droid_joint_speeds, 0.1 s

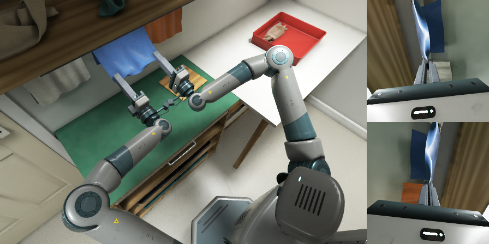R joints 120 28 -116 113 0 -82 23, 781 -112 333, 95 0 30, -30 0 95, 3. L joints 119 24 -114 110 1 -84 22, 783 75 328, 96 0 29, 29 0 -96, 9. Torso joints 457. Base. Camera 211 260 903, 38 -35 -85, -67 -74 0

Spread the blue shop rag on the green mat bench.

[0.26, 0.05, 0.14, 0.32, 0.56, -0.19, -0.18, 0.98, 0.25, 0.08, 0.16, 0.35, 0.54, -0.12, -0.15, 0.97, 0.007, 0.000, 0.000, 0.00]
